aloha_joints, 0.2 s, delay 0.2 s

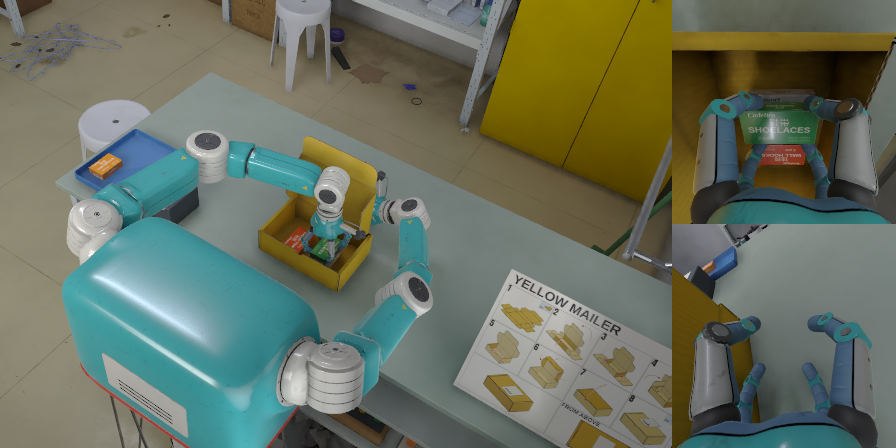R joints 70 16 -46 35 -62 59 -99, 632 17 853, 9 89 -44, 29 -45 -84, 70, tips 0 -41 123, 42 0 123, 0 42 123, -42 0 123. L joints 90 18 -75 76 -93 87 -60, 470 -16 854, 0 0 -100, -70 -71 0, 61, tips 0 37 123, 38 0 123, 0 -38 123, -38 0 123. Torso joints 366. Base. Camera -456 -499 2072, 61 30 -73, 53 -85 9
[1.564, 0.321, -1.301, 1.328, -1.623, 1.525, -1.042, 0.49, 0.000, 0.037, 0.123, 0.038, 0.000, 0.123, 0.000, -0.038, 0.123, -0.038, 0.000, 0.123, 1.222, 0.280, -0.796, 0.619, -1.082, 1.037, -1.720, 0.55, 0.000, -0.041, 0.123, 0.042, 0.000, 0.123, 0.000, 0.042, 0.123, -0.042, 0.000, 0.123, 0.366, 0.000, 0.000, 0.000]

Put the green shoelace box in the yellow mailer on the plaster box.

[1.552, 0.315, -1.310, 1.322, -1.634, 1.510, -1.046, 0.53, 0.000, 0.040, 0.123, 0.041, 0.000, 0.123, 0.000, -0.041, 0.123, -0.041, 0.000, 0.123, 1.223, 0.279, -0.796, 0.618, -1.082, 1.037, -1.720, 0.55, 0.000, -0.041, 0.123, 0.042, 0.000, 0.123, 0.000, 0.042, 0.123, -0.042, 0.000, 0.123, 0.366, 0.000, 0.000, 0.000]
